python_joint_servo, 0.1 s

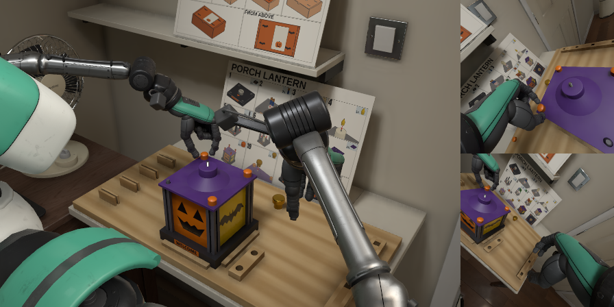R joints 100 82 -62 131 -92 84 -142, 414 -251 1116, 0 0 -100, 98 19 0, 40, tips 15 19 124, 24 74 126, 7 74 125, -10 40 66, -21 39 60. L joints 121 43 -112 98 101 -42 13, 565 71 1022, 1 -8 -100, -76 65 -6, 11, tips 15 -30 124, 16 -66 126, 7 -44 66, -10 -41 59, -21 -41 53. Torso joints 241. Base. Camera -119 -508 1556, 69 51 -52, 59 -81 0
right.servo_j([1.753, 1.438, -1.090, 2.280, -1.610, 1.460, -2.478])
right.gripper.move(0.040)
right.move_thumb(0.015, 0.019, 0.124)
right.move_index(0.024, 0.074, 0.126)
right.move_middle(0.007, 0.074, 0.125)
right.move_ring(-0.010, 0.040, 0.066)
right.move_little(-0.021, 0.039, 0.060)
left.servo_j([2.114, 0.748, -1.955, 1.704, 1.762, -0.740, 0.232])
left.gripper.move(0.011)
left.move_thumb(0.015, -0.030, 0.124)
left.move_index(0.016, -0.066, 0.126)
left.move_middle(0.007, -0.044, 0.066)
left.move_ring(-0.010, -0.041, 0.059)
left.move_little(-0.021, -0.041, 0.053)
torso.move(0.241)
base.move(0.000, 0.000, 0.000)

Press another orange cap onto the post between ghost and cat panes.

right.move_ring(-0.010, 0.041, 0.065)
right.move_little(-0.021, 0.040, 0.060)
left.servo_j([2.134, 0.744, -1.932, 1.693, 1.784, -0.782, 0.223])
left.gripper.move(0.016)
left.move_thumb(0.015, -0.025, 0.124)
left.move_index(0.015, -0.070, 0.126)
left.move_middle(0.007, -0.043, 0.071)
left.move_ring(-0.010, -0.041, 0.061)
left.move_little(-0.021, -0.041, 0.056)
